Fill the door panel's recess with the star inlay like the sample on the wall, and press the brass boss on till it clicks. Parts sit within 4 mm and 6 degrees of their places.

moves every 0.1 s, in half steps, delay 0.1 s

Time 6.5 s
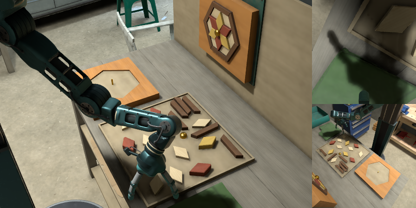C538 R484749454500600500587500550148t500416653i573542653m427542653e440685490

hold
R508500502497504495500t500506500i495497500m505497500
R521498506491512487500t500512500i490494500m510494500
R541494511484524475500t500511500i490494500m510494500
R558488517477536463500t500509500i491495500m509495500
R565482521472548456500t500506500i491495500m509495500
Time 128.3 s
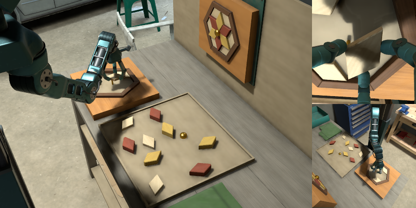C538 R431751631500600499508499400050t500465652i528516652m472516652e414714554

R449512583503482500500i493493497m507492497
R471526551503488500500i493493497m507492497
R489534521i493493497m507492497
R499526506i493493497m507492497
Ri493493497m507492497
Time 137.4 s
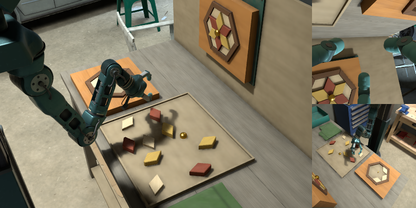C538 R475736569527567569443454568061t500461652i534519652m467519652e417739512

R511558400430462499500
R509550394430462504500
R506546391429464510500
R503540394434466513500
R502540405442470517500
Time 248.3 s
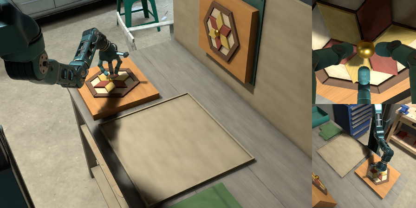C538 R431752631500600500425500434035t500475652i522513652m478513652e406703555

hold
Rt500505500i496497500m504498500
Rt500505500i495497500m504498500
Rt500505500m504498500
Rt500505500i495497500m504498500
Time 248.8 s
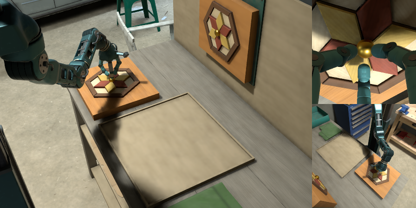C538 R431752631500600500425500434020t500483652i516509653m483510652e406703555

Rt500505500i495497500m504498500
Rt500505500i495497500m504498500
Rt500505500i495497500m504498500
Rt500505500i495497500m504498500
Rt500505500i495497500m504498500
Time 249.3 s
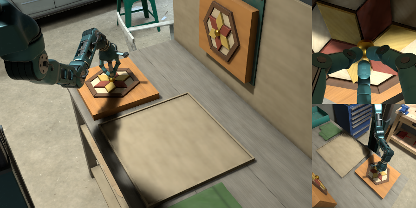C538 R431752631500600500425500434006t500490652i509505653m489506652e406703555

Rt500505500i495497499m504498500
Rm504497500
Rt500503499m505497500
R500504500t500505498i494497497m504498498
R500508500t500506497i492495496m505497496
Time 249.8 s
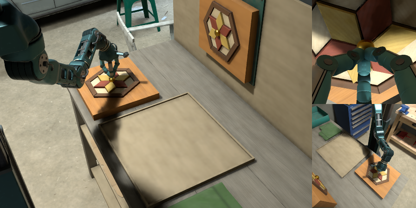C538 R431752631500600500425500434000t500493654i507504654m492504654e406703555

R500512500
R500514500m505497497
R500518500
R500524500
R498528501t500505497i494496497
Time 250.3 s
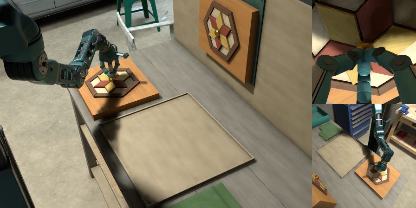C538 R431753631501600500425500434000t500493654i506504653m492504653e406703555

R498534501
R500536503
R500538503t500504497i494497497
hold
Ri495497498
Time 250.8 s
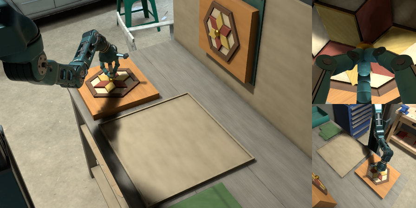C538 R431754631501600501425501434000t500493652i507504652m492504652e406703555

Rt500504498
hold
R500534503t500503499i496498499m504498499
R500522503t500484505i512507506m489507505
R500510503t500447507i545526508m458524507
R500496503t500428501i566538502m437536501
R499482498t500440494i563536495m447531495
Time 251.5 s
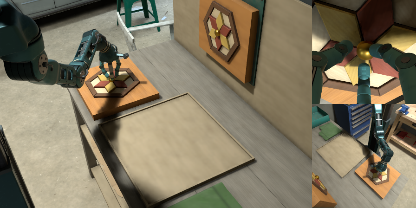C538 R431754631500600499425499434085t500445660i542525661m458524660e406703555

R500458497t500469492i533519491
R501444492i511506495
R514426482502504499500
R528414468500510500500
R551422442498516501500t500501500
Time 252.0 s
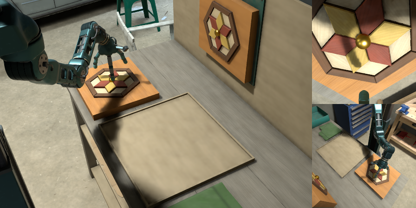C538 R433739627501600500423501436148t500414652i574543653m427542653e407703555

R569440416498522501500i499500500
R581468396500526500500
R586486392500528500500
R587498391498530501500
R589500393498530501500
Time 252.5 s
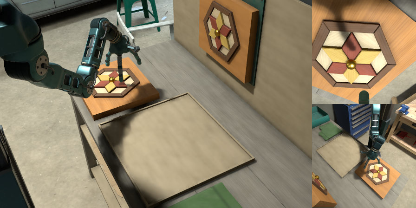C538 R453730603500600501411500455148t500415653i573542653m427542652e416710545

R589502392497528500500
R586502392497528500500
R579500397497528500500
R572500408499524498500
R557500430499518498500
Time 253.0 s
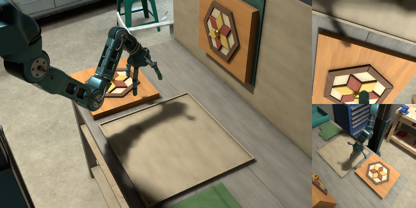C538 R474730576500600500402500478148t500415653i573542653m427542652e426715533

R540500454500512500500
R518500478
hold
R500500500497502500500
R500500500
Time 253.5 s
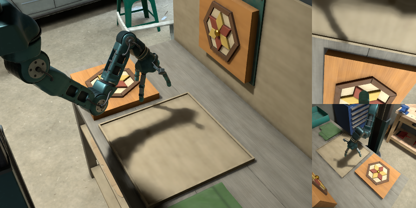C538 R479730570500600500401500484148t500415653i573542653m427542652e428715530

R500500500500500500500
hold
hold
hold
hold
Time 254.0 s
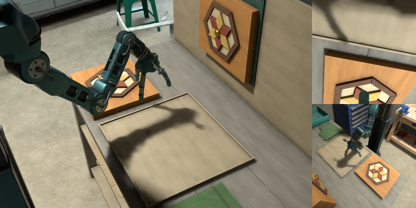C538 R479730570500600500401500484148t500415653i573542653m427542652e428715530

hold
hold
hold
hold
hold
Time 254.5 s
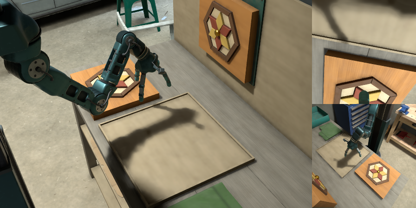C538 R479730570500600500401500484148t500415653i573542653m427542652e428715530

done
